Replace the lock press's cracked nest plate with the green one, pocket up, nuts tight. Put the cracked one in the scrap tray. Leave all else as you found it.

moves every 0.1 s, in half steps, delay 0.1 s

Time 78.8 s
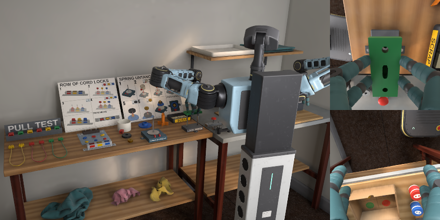C520 R691641687500600500403500474112t519434631i519566631m481566631r481434631e720569618 L545659700500600500459500591038t518527630i519473630m481473630r481527630e496594642

L500514497
L500512497
hold
hold
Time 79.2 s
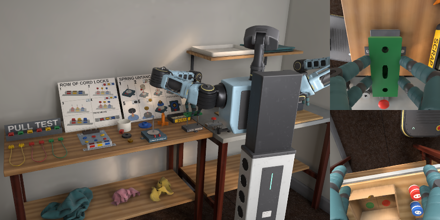C520 R691641687500600500403500474112t519434631i519566631m481566631r481434631e720569618 L545662700500600500459500591038t518527630i519473630m481473630r481527630e496595643

hold
L499526499
L499552499503500500500
L499578499
L499584499
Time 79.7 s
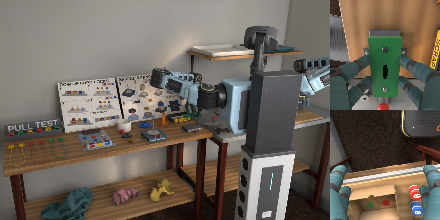C520 R692641687500600500403500474112t519434631i519566631m481566631r481434631e720569618 L545665700500600500459500591038t518527630i519473630m481473630r481527630e496596643

L499572499
L499550499
L499528499
hold
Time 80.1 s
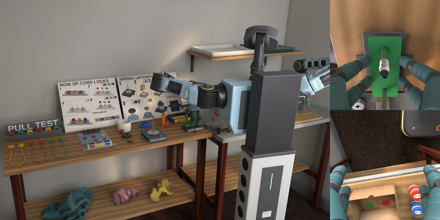C520 R692641687500600500403500474112t519434631i519566631m481566631r481434631e720569618 L545678700500600500459500591038t518527630i519473630m481473630r481527630e497602645

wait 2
Lt500488497i500521494m500521493r500479494
Lt500496499i500507498m500507498r500493498
Lt500501500i500499500m500499500r500501500
Lt500503500i500497500m500497500r500503500
Lt500503500i500497500m500497500r500503500
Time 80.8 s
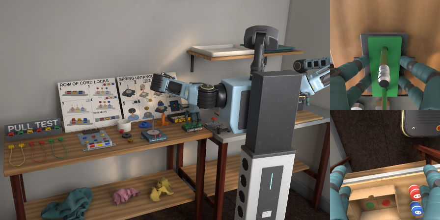C520 R691641687500600500403500474112t519434631i519566631m481566631r481434631e720569619 L545680700500600501459499591041t518528630i519471630m481471630r481529630e497602645

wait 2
Lt500501500i500499500m500498500r500502500
Lt500502501i500499501
Li500498501m500498501
L501496499r500501501
L501476499
L500450497
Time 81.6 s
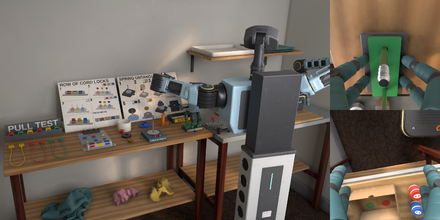C520 R691641687500600500403500474112t519434631i519566631m481566631r481434631e720569618 L545679700500600501459499591049t518533631i519468631m481467631r481532631e497602645

L500418497e495460487
L504400496
L531402488
L566422477
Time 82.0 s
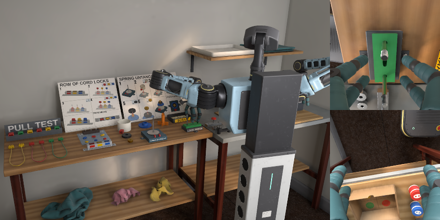C520 R691641687500600500403500474112t519434631i519566631m481566631r481434631e720569618 L546668700500600501459499591049t518533631i519467631m481467631r481533631e496597643

L601452466
L622478459
L632492454497498500500
L636500453
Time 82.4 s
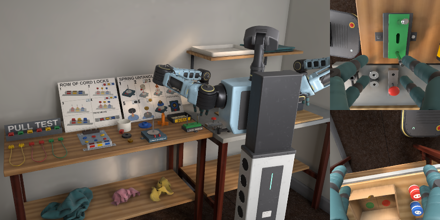C520 R691641687500600500403500474112t519434631i519566631m481566631r481434631e720569618 L560658696500600501459499591049t518533631i519467631m481467631r481533631e501592647

L632510454
L625524456
L593544467
L559558479
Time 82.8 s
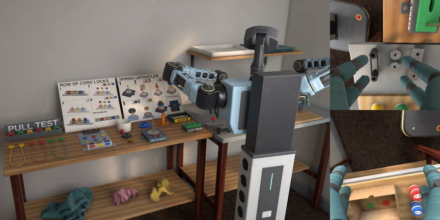C520 R692641687500600500403500474112t519434631i519566631m481566631r481434631e720569618 L582659689499600500458500591049t518533631i519467631m481467631r481533631e514591658

L527550489e524516518
hold
hold
hold
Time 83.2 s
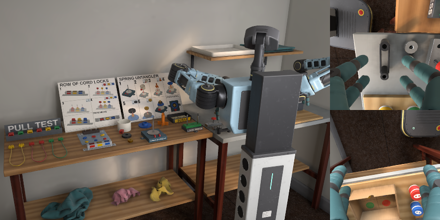C520 R692641687500600500403500474112t519434631i519566631m481566631r481434631e720569618 L590667686499600500458500591049t518533631i519467631m481467631r481533631e520593662

hold
hold
L503516500t500495500i500505500m500505500r500495500
L509534503501498499500
L510558501t500495500i500505500m500505500r500495500
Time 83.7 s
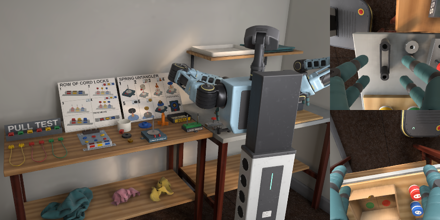C520 R692641687500600500403500474112t519434631i519566631m481566631r481434631e720569619 L590668686500600500458500591048t518532631i519468631m481467631r481532631e520594662

L507570501t500498500i500503499m500503499r500497499
L504566498t500492498i500513497m500513497r500487497
L500550497t500496499i500508498m500507498r500493498
L500528497t500489497i500517495m500517495r500483495
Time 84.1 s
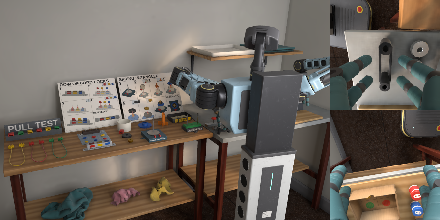C520 R692641687500600500403500474112t519434631i519566631m481566631r481434631e720569619 L592679687500600500457500590036t518526631i519474631m481474631r481526631e523599664

Lt500503501i500495501m500495501r500505501
Lm500493502r500507502
Lt500507502i500489503m500490503r500510503
L499500499t500503501i500495501m500495501r500505501
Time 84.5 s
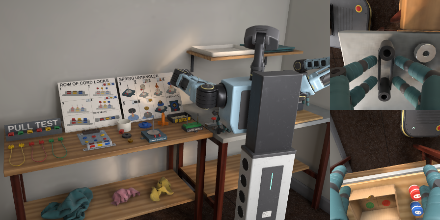C520 R692641687500600500403500474112t519434631i519566631m481566631r481434631e720569618 L592682687500600500457500590029t518523630i519479630m481478630r481522630e523601664

Lm500499501
Lt500488500i500512500m500512500r500488500
Li500512500r500488500
Lt500489500i500512500m500512500r500488500
